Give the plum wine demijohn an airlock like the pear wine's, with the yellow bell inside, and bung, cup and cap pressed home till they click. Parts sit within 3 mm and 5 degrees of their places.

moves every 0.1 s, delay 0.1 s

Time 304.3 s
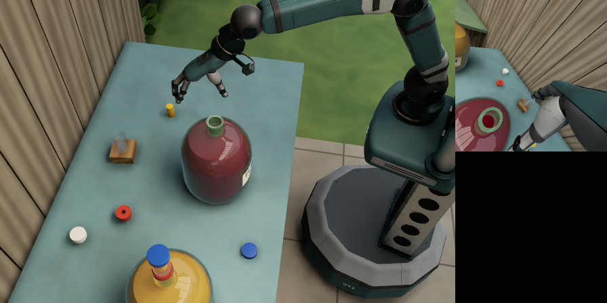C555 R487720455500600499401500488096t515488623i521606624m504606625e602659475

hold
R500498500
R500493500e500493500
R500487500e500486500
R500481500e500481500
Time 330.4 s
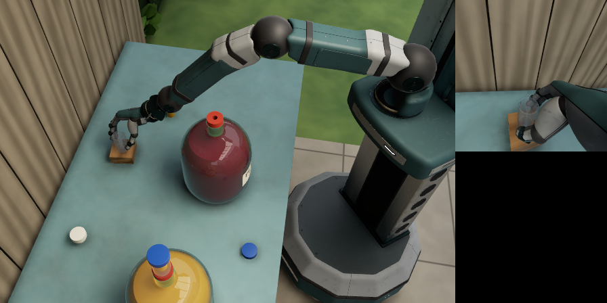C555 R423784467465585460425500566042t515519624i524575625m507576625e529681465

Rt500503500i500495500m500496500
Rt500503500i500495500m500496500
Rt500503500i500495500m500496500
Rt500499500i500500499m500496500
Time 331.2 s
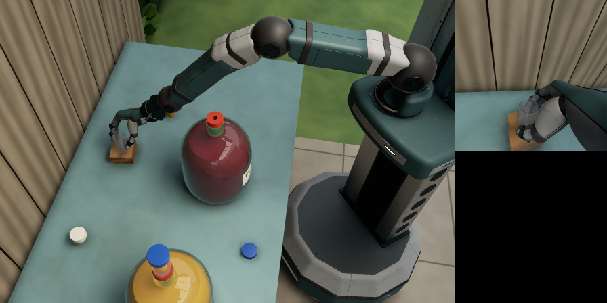C555 R423784468465585460425500566034t515520624i524570625m507568625e529681465

Rt500509499i500496499m499499499
Rt501509499i499496499m500497499
Rt501510498i500495499
Ri499494499m500496499
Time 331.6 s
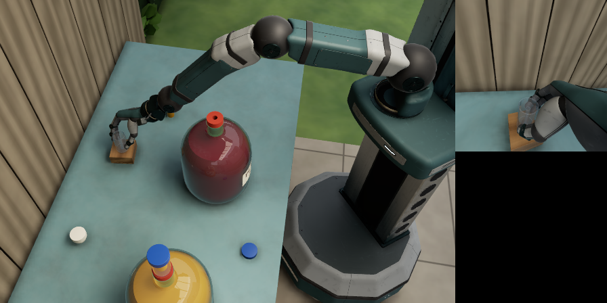C555 R423784468465585460425500566032t515522624i524569625m507569625e529681465

Rt501511498i499493499m500495498
Rt501511498
hold
Rt501512498m500495499
hold
Rt501513498
Rt501513497i499492498m499494498
R500498500t501514497
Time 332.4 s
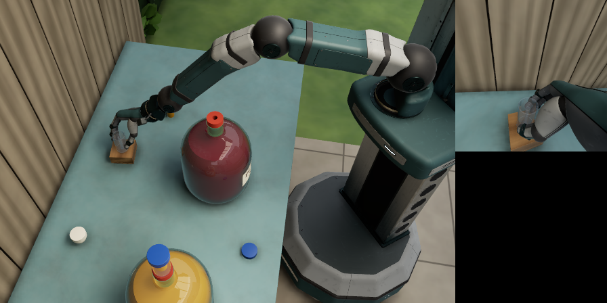C555 R423784468465585460425500566032t515522624i524569625m507569625e529681465

R500490500
R501479500
R503465499
R506456498t501515497
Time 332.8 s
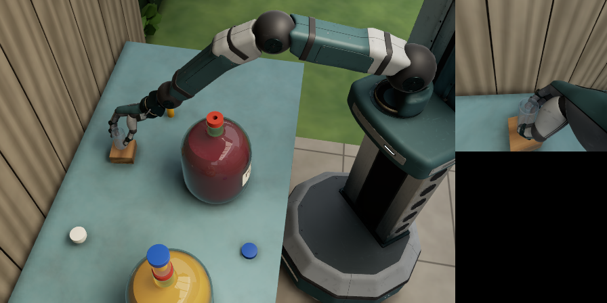C555 R423775467465584460425500566031t515522624i524569625m506569625e531674465

R515455495500499500500m500493498
R524457492i499491498
R530460490501498499500
R533463489501498499500
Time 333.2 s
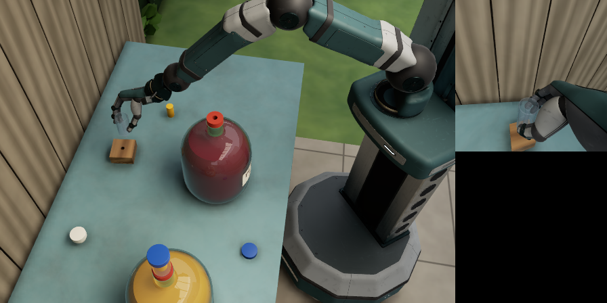C555 R432756465465585460424499565031t515522624i524569625m506568625e540654463

R535465488500498499500
R536465487500498499500
R537466487501498499500
R537466487501497499500
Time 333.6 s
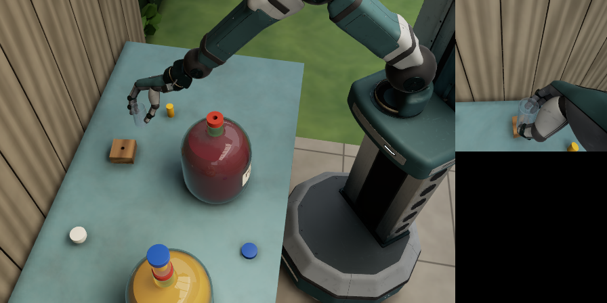C555 R448741460466585460422499563031t515522624i524569625m506568625e553637461

R536466487
R536467487500498499500
R537467487501497499500
R538467487501497499500
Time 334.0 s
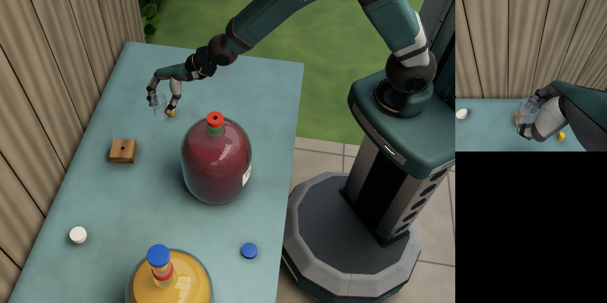C555 R464727455468586459420499560031t515522624i524569625m506568625e570624458

R537467487500497499500
R538468486500497499500
R539469486501497499500
R539471486501496499500
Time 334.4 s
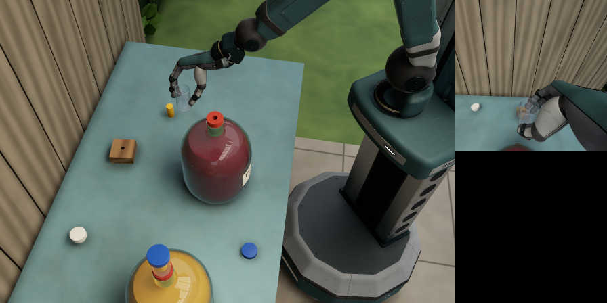C555 R480713450470586459418499557031t515522624i524569625m506568625e591615457

R537477487500497499500
R534486488500497498500
R524501490
R513512494500498499500
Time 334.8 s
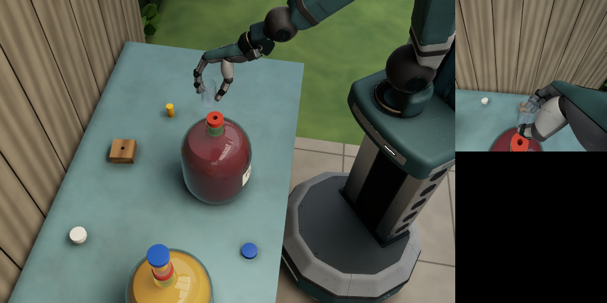C555 R495707445473586458416500554031t515522624i524569625m506568625e607613456

R504513497
R500508499
hold
R500501500
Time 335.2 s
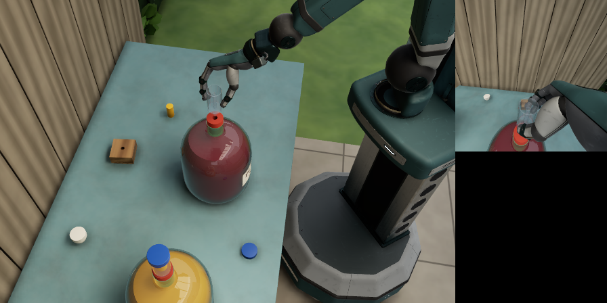C555 R496711445473587458415500553031t515522624i524569625m506568625e605613456

hold
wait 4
R500502500499501500500
R499504500498502501500
R499505500498502501500
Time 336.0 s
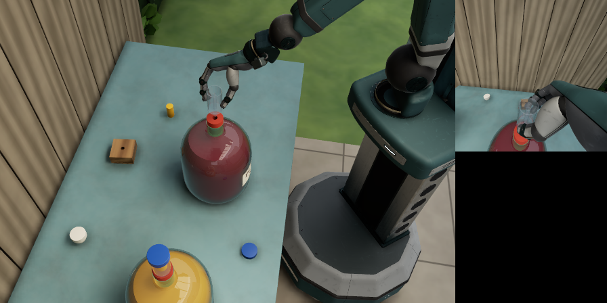C555 R496712445473586457416500554031t515522624i524569625m506568625e605613456

R500505500
R500505500
R500505500
R500506500
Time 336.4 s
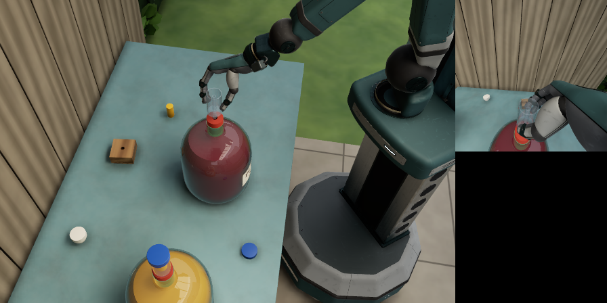C555 R495714445472585456416500555031t515522624i524569625m506568625e603613456

R500506500
R500505500
R500505500t500516496m500494498
R500506500
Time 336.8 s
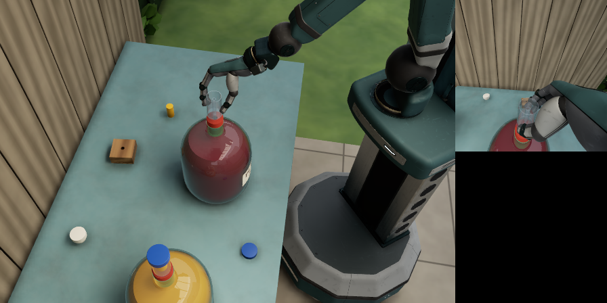C555 R495717445472585456416500555031t515522624i524569625m506568625e601613456

R500506500
R500505500
R500505500
R500504500
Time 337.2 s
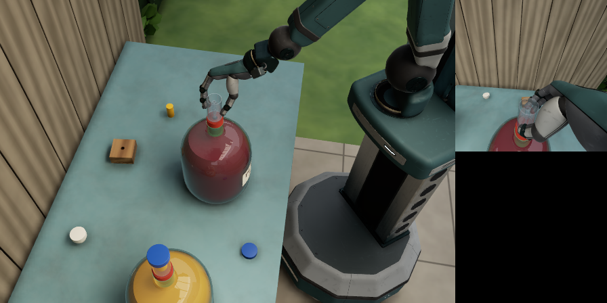C555 R495719444472585456416500555031t514522624i524569625m506568625e599614456

R500502500
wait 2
R500503500t503529491i498485495m500487495
R500505500t506545479i497476491m499479490
R500508500t507551473i496472489m499475488
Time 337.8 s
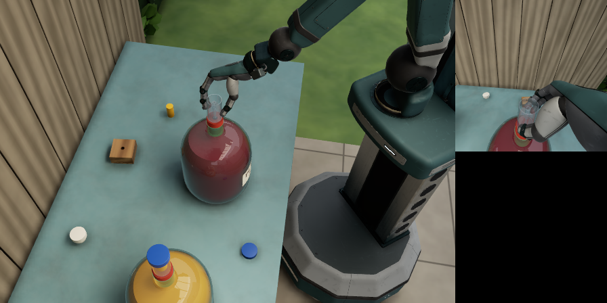C555 R495719444472585456416500555031t515523624i524568625m506568625e598614456

R500512500t507552472i496471488
R500515500
R500517500i497471489
Rt505552471
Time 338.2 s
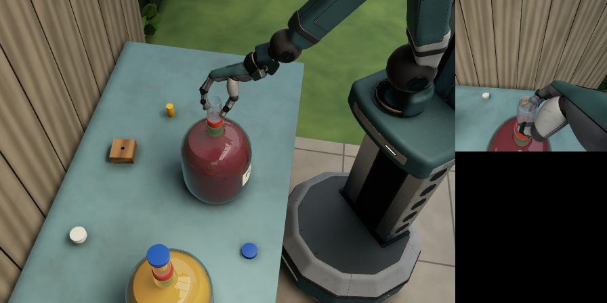C555 R496720445470585456417499555030t518523624i523568625m511568624e597614456

hold
hold
R499510499t503547477i499474491m495478491
R499505499t502541483i499478493m495481493
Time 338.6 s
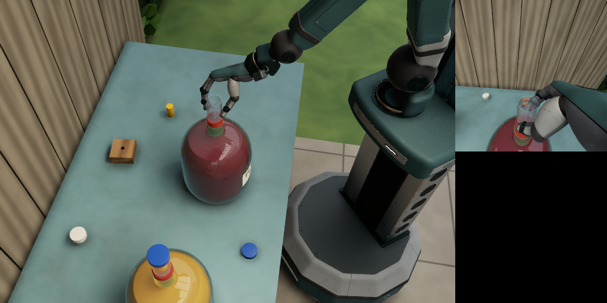C555 R496720445470585456416499555030t518524624i522569625m510568624e597614456

R498501499t501534487i499481494m496484494
R498499500t501527492i498485496m497487496
R499499500t501524494i499486497m499489497
Rt501522494i499488497m499491497
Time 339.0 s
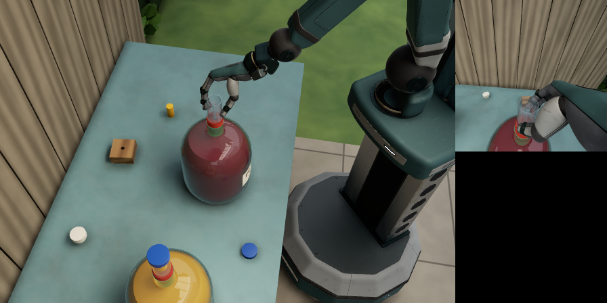C555 R495720445472585456416500555030t516523624i523569626m507568624e598614456

Rt501521495i499489497m500492498
Rt501520495
Rt501515497i499492498m500494499
Rt500505499i500497499m500498499
Rt500499500i500501500m500501500
Rt500497500i500503500m500503500
Rt500496500i500505500m500505500
Rt500496500i500507500m499507500
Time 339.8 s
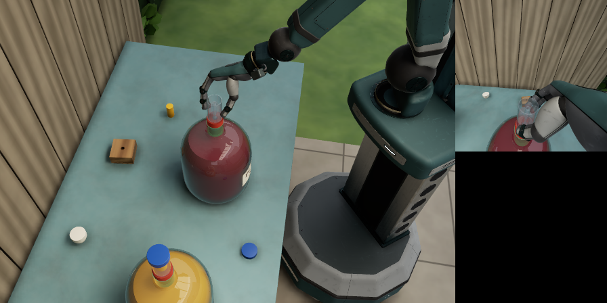C555 R495720445472585456416500555036t516519625i524571626m507570625e598614456

Rt500498500i500504500m499505500
Rt499500500
hold
hold
R500489501t500494500i500507500m500507501
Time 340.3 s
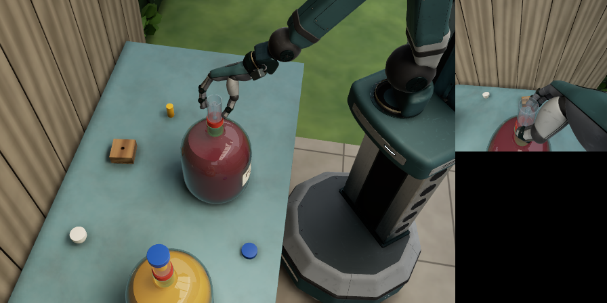C555 R495720445472585456416500555043t515517625i524576626m506576625e598614456

R502478503500501500500
R507470510500502500500m500505500
R511468516500504500500
R512475518500504500500
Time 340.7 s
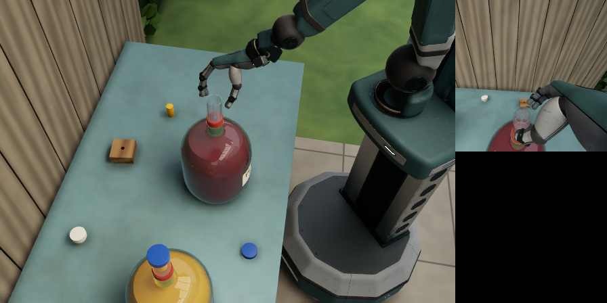C555 R498708448470585457418500558056t515512625i524583626m506582625e610613456

R511486515500504500500
R505494509
R501498503
hold
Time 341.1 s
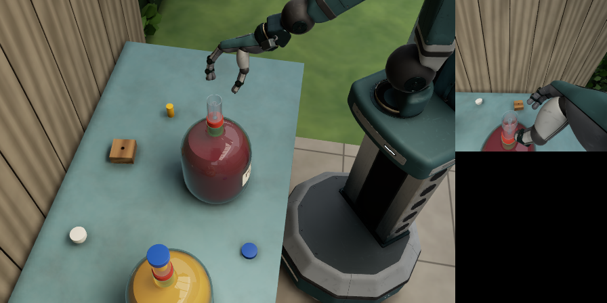C555 R501704452468585458420500561056t515512625i524583626m506582625e616613456

hold
Rt500499500i500501500
Rt500494501i498507501m499490497
Rt500486500i495515500m499470480
Rt500480499i494519498m500464461
Rt500482498i493515497m501474459
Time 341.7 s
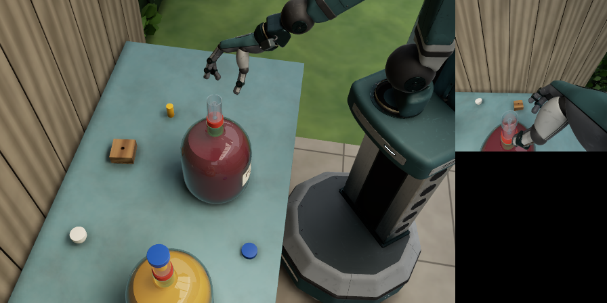C555 R501704452469585458420500561060t515502625i520594626m505561613e616613456

Ri496509498m501490473
hold
Rm500499494
Rm500500495
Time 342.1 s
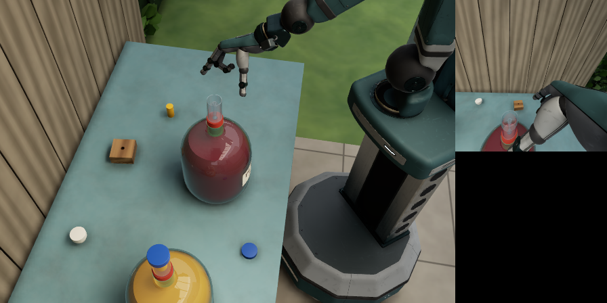C555 R501704452469585458420500561071t515488623i515605624m506543578e616613456

R501503505500501500500t500516501i499489501
R503507515500504500500i499488501
R501516525500507500500t500514501i500487501
R495527532499509501500t500512500i500488500
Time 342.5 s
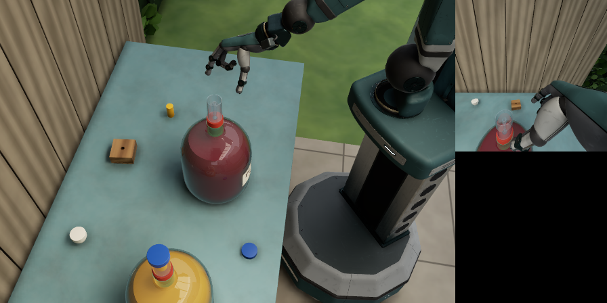C555 R501708458466585460424500565050t515503624i515593625m506543574e614613456

R489535536499510502500t500513500i500488500
R486539535499510502500t500512500i500489500
R484541533499509502500t500502500i500498500
R482541532499508503500t501506500i501494500m500500498
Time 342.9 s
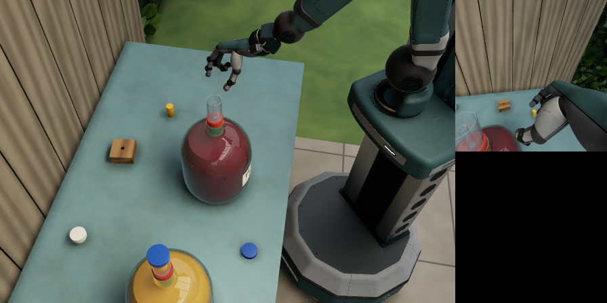C555 R495724472459583463433500575032t515515625i515580625m506543574e594615460

R481541532499508503500t500499500i500498500m500501500
R482542531499508503500t500505499i500492499m500500499
R482542531499507503500t500499500i500499500m500500501
R481542531499507503500t500506499i500494499m500499500
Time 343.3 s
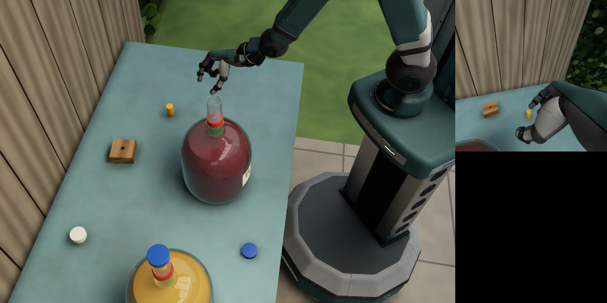C555 R488740483453581466441499581027t515518624i515575625m506544573e577621466

R481541530499506503500t500499500i500501500m500500501
R481541530500506504500
R481542530500506504500
R481542530499506503500
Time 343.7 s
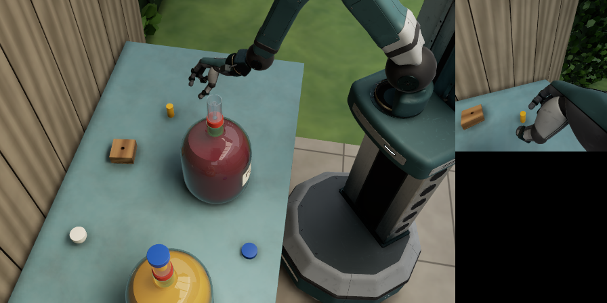C555 R478760497445578470449498586027t515518624i515576625m506543574e554639478

R481541530499506503500
R481540529500505503500
R484536526500504503500
R487528521500504503500
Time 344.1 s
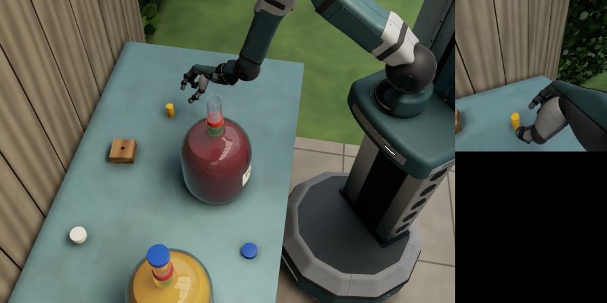C555 R470777509440576473456497590027t515517624i515576625m506544574e544657486

R492518515
R496510509500502501500
R499504504
R499501502
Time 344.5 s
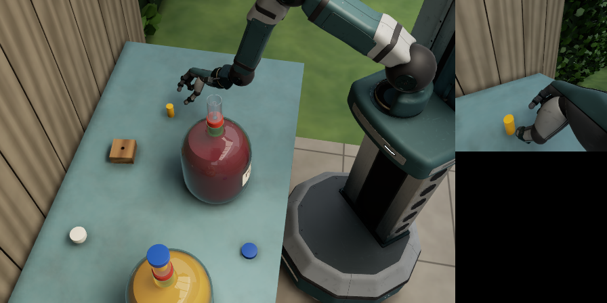C555 R468782513438574474458497591027t515517624i515576625m506544574e542663489

hold
hold
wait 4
R493505497500499500500t500502500i500499500
R485509493500498500500t500506500i500495500m500500499
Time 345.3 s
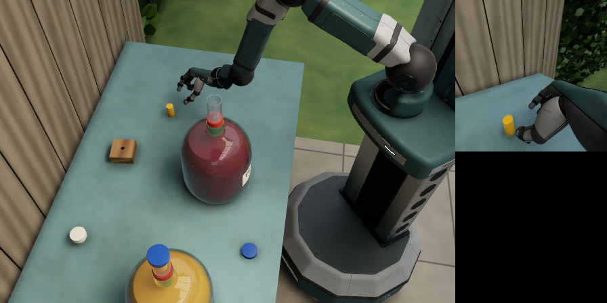C555 R467782513438574474458496591027t515517624i515576625m506544574e541664489

R480513491500497500500t500502500i500499500m500500501
R480514490500497500500t500505500i500496500m500500499
R484512491500497500500t500501500i500499500m500500501
R488509494t500505499i500495499m500500499
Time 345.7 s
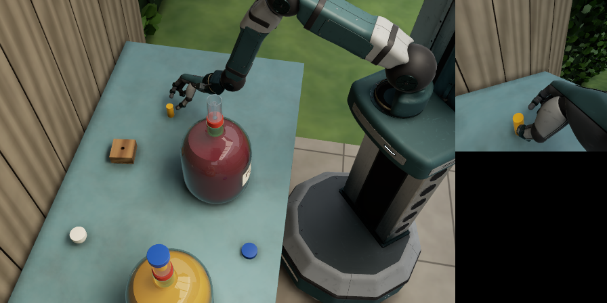C555 R460787510439574472455497589023t515521624i515573625m506543574e538670487

R494504497t500501500i500499500m500500501
Rt500498500i500501500
Ri500502501
R500500500t500503500i500497500
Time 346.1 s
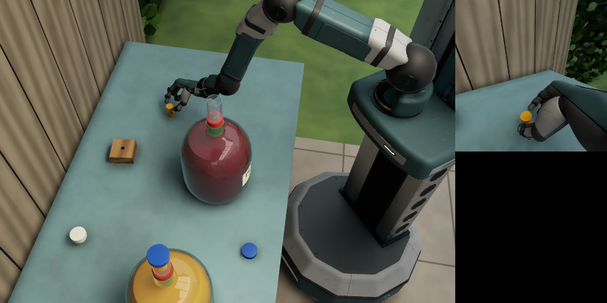C555 R457790508440574471453497588021t515522624i515572625m506543574e537673486

hold
Ri500496500
Rt500504500i500496500
hold
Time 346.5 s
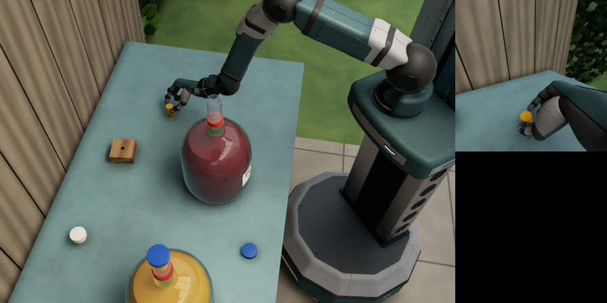C555 R457790508440574471453497588014t516526624i516568625m506543574e537673486

Rt500503500i500496500
Rt500503500i500496500
Ri500496500
Rt499500500i500498500
Rt500502499i500497499m500500499
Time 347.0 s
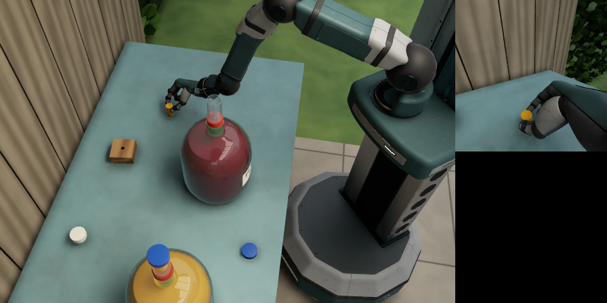C555 R457790508440574471453497588010t516529624i516564626m506543574e537673486

Rt500507498i500494498m500500497
Rt501510497i501491497
Rm500500497
Rm500500497
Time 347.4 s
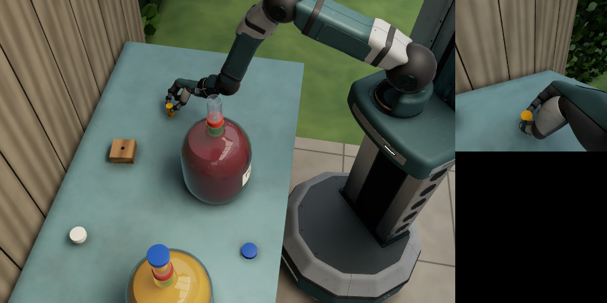C555 R457790508440574471453497588008t516530624i515563625m506543571e537673486

Rm500500497
Rm500500497
Rm500500497
hold
Rm500500497
hold
Rm500500497
hold
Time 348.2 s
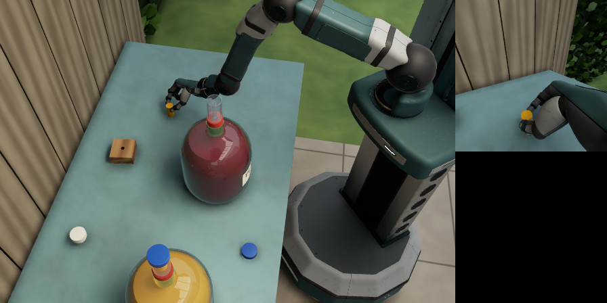C555 R457790508440574471453497588008t516530623i515563625m506544564e537673486

hold
R500489500m500501499
R501476499
R503462495501499500500
R507454489501498500500
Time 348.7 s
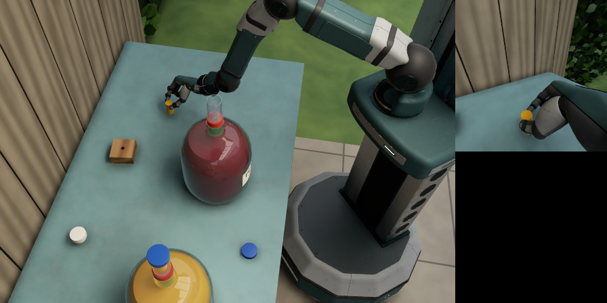C555 R457785508440574471453496588009t516530623i515563625m506544563e538668486

R511452482500498500500
R513453478500497500500
R514454475500496500500
R515455472500496500500
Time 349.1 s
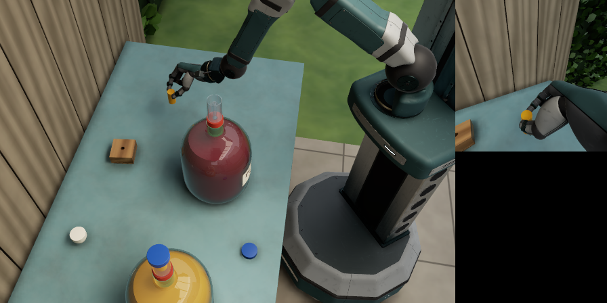C555 R461765502440574470451496587009t516530623i515563625m506545563e546650480

R516456472500496500500
R516456472500495500500
R516456471500495500500
R516456471500495500500
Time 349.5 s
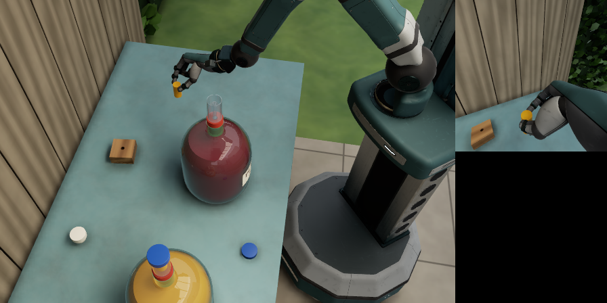C555 R469743489442574466445495583009t516530623i515563625m506545563e563630470

R516457471500495500500
R516457471500495500500
R516457470500495500500
R516457470500494500500
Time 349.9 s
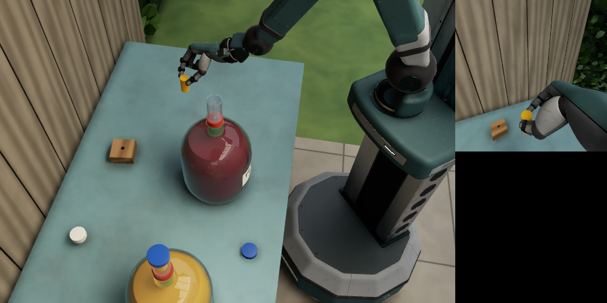C555 R477724477445574463439494579009t516530623i515563625m506545563e581619463

R516457470500494500500
R517458469500494500500
R518461468499494499500
R518466468499494499500
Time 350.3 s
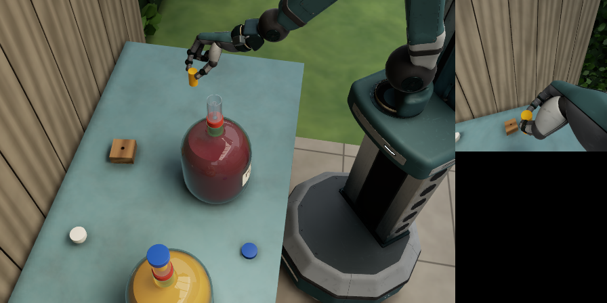C555 R484706464448574458432494574009t516530623i515563625m506545563e602613458

R516475471499494499500
R513485476499495499500
R507493484
R503498491499498500500
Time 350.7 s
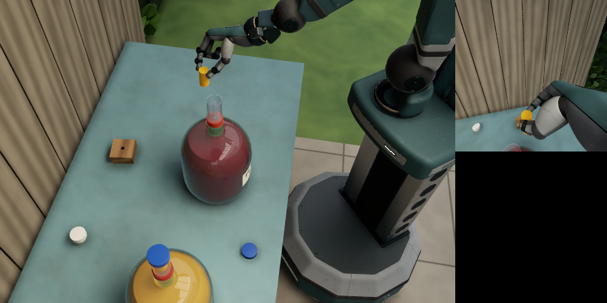C555 R491696453452574454427496568009t516530623i515563625m506545563e613613456

R501500496
R501500498
hold
hold
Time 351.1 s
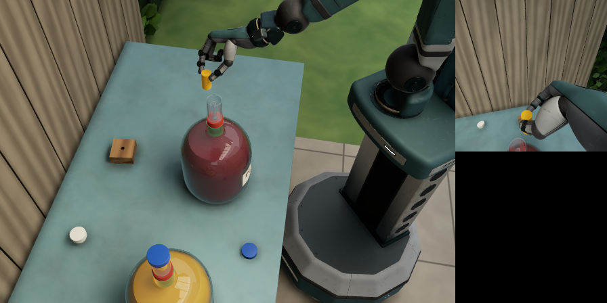C555 R492696452452574453427496568009t516530623i515563625m506545563e613613456

hold
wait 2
R504501493500498500500
R508503486500497499500
R510506484500496499500
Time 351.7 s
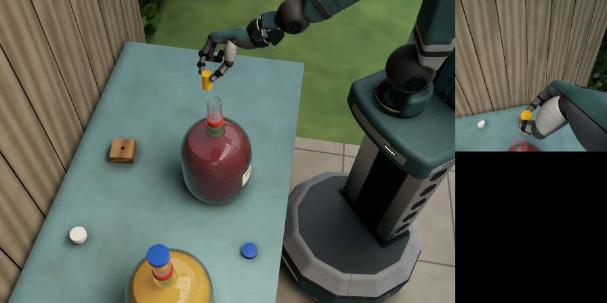C555 R493697450453574452425496566009t516530623i515563625m506545563e614613456

R509509485500496499500
R505510490
R502511495
R501512498
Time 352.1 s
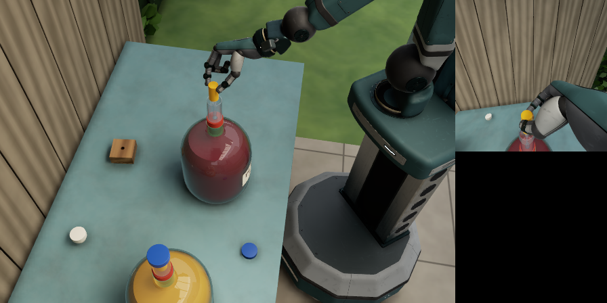C555 R496700445456575450423497563009t516530623i515563625m506545563e614613456

R500511499
R500511500
R500511500
R500509500
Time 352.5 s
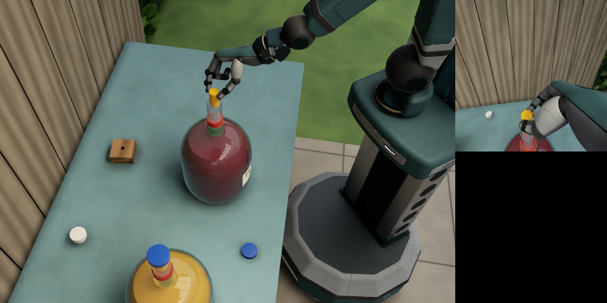C555 R496705444456575450423497563009t516530623i515563625m506545563e610613456

R500506500
R500503500
hold
hold
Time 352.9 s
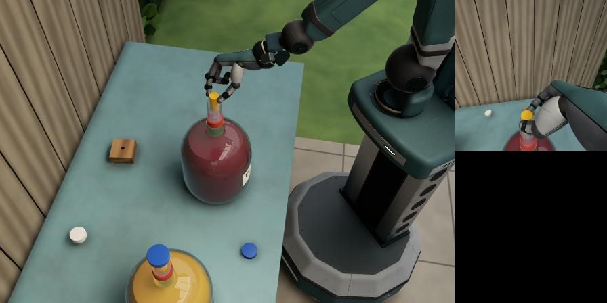C555 R496708444456575450423497563009t516530623i515563625m506545563e608613456

R500500500
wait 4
R500500501t500506499i501493499
Rt500502500i500498500
Rt500499500i500501500
Rt500497500i500503500
Rt500495500i500505500
Rt500492500i500508500m500499505
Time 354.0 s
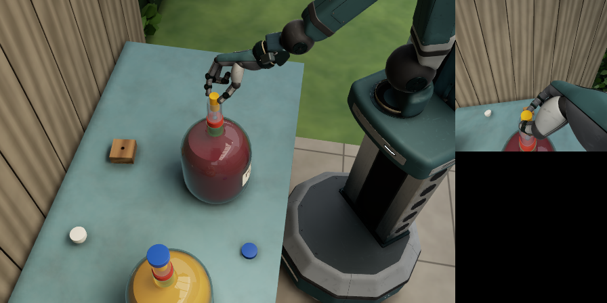C555 R496708444456575450423497563012t515528624i515566625m506545563e608613456

Rm500498507
Rm500498508
Rm500500506
Rm500501504
